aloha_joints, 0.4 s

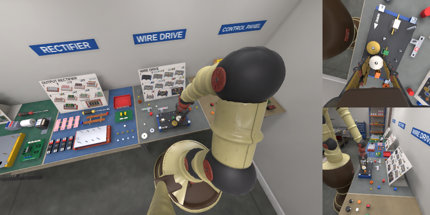R joints 8 -7 37 124 0 25 -118, 368 -49 944, 0 0 -100, 94 33 0, 43. Torso joints 254. Base. Camera 40 175 1730, 50 -12 -86, -23 -97 0
[0.146, -0.113, 0.648, 2.169, -0.002, 0.431, -2.051, 0.32, 0.254, 0.000, 0.000, 0.000]

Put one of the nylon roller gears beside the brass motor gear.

[0.139, -0.112, 0.650, 2.169, -0.002, 0.428, -2.045, 0.26, 0.254, 0.000, 0.000, 0.000]
